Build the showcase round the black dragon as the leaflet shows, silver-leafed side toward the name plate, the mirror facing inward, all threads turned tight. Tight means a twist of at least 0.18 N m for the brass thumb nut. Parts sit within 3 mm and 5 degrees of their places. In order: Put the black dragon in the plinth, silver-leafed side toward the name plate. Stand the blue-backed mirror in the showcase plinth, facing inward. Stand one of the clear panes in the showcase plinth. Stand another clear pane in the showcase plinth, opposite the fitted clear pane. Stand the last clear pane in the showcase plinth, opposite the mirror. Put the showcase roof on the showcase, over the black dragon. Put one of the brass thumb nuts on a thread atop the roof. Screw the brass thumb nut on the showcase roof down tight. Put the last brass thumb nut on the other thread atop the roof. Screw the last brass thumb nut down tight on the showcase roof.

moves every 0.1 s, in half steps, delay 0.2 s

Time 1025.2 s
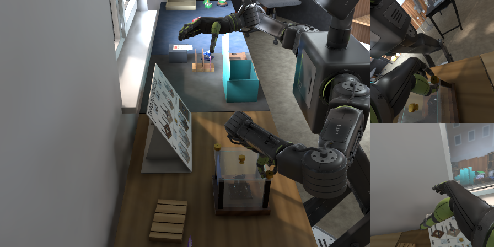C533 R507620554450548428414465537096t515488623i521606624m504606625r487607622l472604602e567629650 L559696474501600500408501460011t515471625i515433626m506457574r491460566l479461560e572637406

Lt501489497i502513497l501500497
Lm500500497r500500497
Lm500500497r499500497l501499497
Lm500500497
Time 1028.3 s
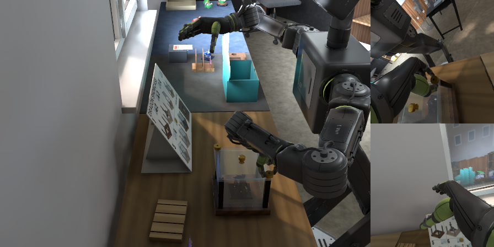C533 R507620554450548428414465537096t515488623i521606624m504606625r487607622l472604602e567629650 L559696474501600500408501460009t514470624i516434626m506456569r491459562l479460556e572637406

Lt498484497i503516496l500500501
Lt501484497i501516495r500500501
Lt502484497i499516495
Lt497498500i503503500
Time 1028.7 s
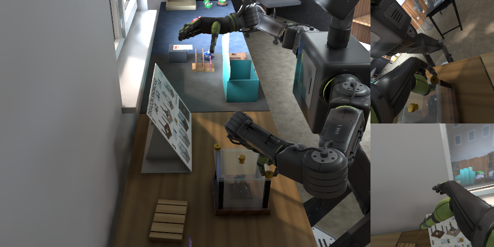C533 R507620554450548428414465537096t515488623i521606624m504606625r487607622l472604602e567629650 L559696474501600500408501460005t506466624i525437626m506456570r491459562l479460556e572637406

Lt495502500i503500500
Lt495503500i503498500
Lt499505500i500496499
Lt507508500i493493499
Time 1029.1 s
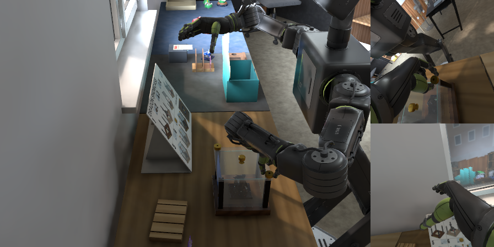C533 R507620554450548428414465537096t515488623i521606624m504606625r487607622l472604602e567629650 L559696474501600500408501460001t501464624i530439626m506456570r491459563l478460557e572637406

Lt514508500i487492500
Lt516506500i486495500
Lt511501500i491501500
Lt505493499i497508499
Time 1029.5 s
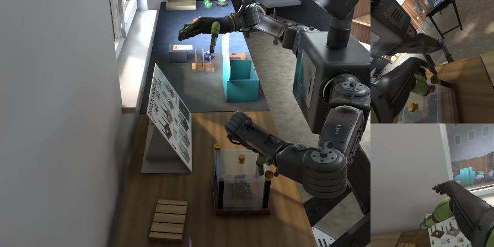C533 R507620554450548428414465537096t515488623i521606624m504606625r487607622l472604602e567629650 L559696474501600500408501460014t509472624i521431625m506456570r491459563l478460557e572637406

Lt502486497i501514498
Lt501485497i502515497
Lt497487497
hold
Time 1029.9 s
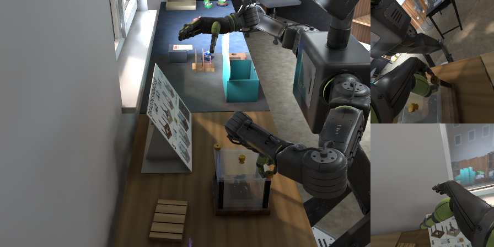C533 R507620554450548428414465537096t515488623i521606624m504606625r487607622l472604602e567629650 L559696474501600500408501460010t516470624i515434625m506456570r491459563l478460557e572637406

Lt496486496i503514496
Lt497486496i505515496
Lt497485496
Lt498484497i504516496
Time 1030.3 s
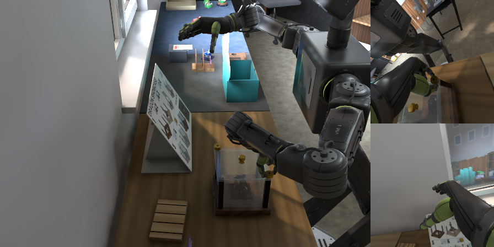C533 R507620554450548428414465537096t515488623i521606624m504606625r487607622l472604602e567629650 L559696474501600500408501460009t513469624i516434626m506456570r491459563l478460557e572637406

Lt499484497i502516495
Lt501483497i501516495
Li498516495
Lt496500500i503501500
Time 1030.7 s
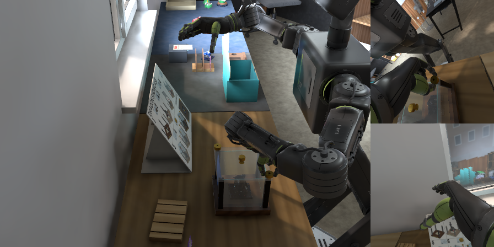C533 R507620554450548428414465537096t515488623i521606624m504606625r487607622l472604602e567629650 L559696474501600500408501460004t505466624i525437626m506456570r491459563l478460557e572637406

Lt495503500i504499500
Lt496504500i502497500
Lt503507500i496494500
Lt511509500i489492500
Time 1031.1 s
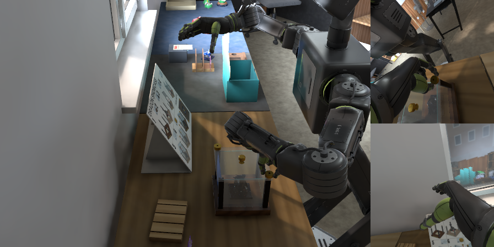C533 R507620554450548428414465537096t515488623i521606624m504606625r487607622l472604602e567629650 L559696474501600500408501460002t500464624i531439626m506456570r491459563l478460557e572637406

Lt516508500i485493500
Lt513503500i488498500
Lt507496499i494505499
Lt503488498i500512498
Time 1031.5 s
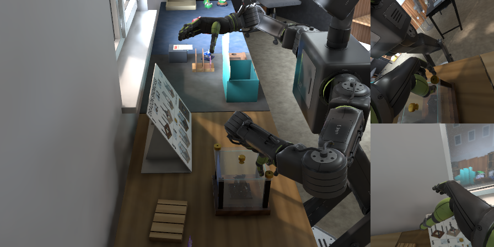C533 R507620554450548428414465537096t515488623i521606624m504606625r487607622l472604602e567629650 L559696474501600500408501460015t510473624i521431626m506456570r491459563l478460557e572637406

Lt501485497i502516497
Lt497487497i502514497
hold
Lt497487497i504514496
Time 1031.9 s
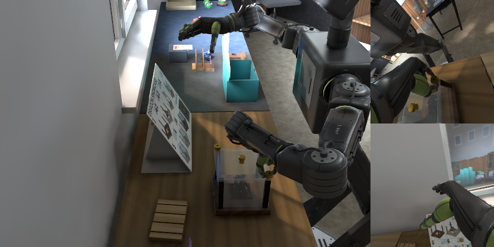C533 R507620554450548428414465537096t515488623i521606624m504606625r487607622l472604602e567629650 L559696474501600500408501460010t516470624i515434626m506456570r491459563l478460557e572637406

Lt497486497i505515496
Lt497485496i505515495
Lt498484496i504516495
Lt499484497
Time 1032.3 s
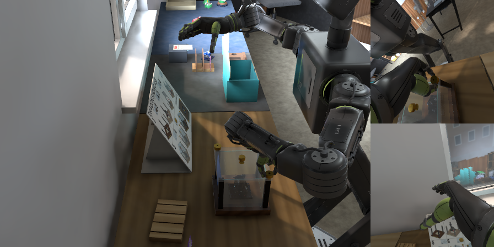C533 R507620554450548428414465537096t515488623i521606624m504606625r487607622l472604602e567629650 L559696474501600500408501460009t512469624i519435626m506456570r491459563l478460557e572637406

Lt500484498i500516496
Lt502485498i498516496
Lt496499500i503503500
Lt495502500i504500500
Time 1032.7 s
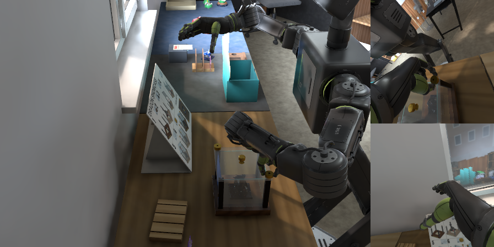C533 R507620554450548428414465537096t515488623i521606624m504606625r487607622l472604602e567629650 L559696473501600500408501460003t504465624i526438625m506456570r491459563l478460557e572637406

Lt496503500i504498500
L501500501t501506500i499495499
Lt509508500i492493499
Lt515508500i486493500
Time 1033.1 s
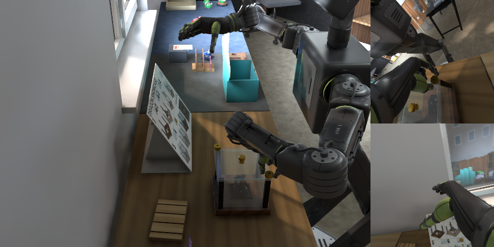C533 R507620554450548428414465537096t515488623i521606624m504606625r487607622l472604602e567629650 L559696474500600500408501460003t498465624i531438626m506456570r491459563l478460557e572637406

Lt515506500i486495500
Lt509499499i491501500
Lt504491498i498509498
Lt501485497i501515497
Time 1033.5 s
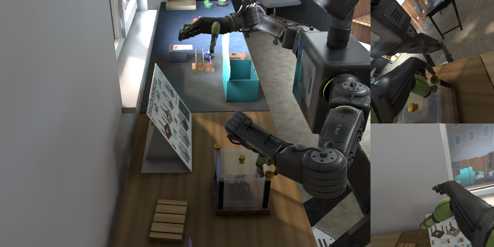C533 R507620554450548428414465537096t515488623i521606624m504606625r487607622l472604602e567629650 L559696474501600500408501460015t513474624i518430625m506456570r491459563l478460557e572637406

Lt498487497i502515497
Lt497487497
Li503514497
Lt497486497i504514496
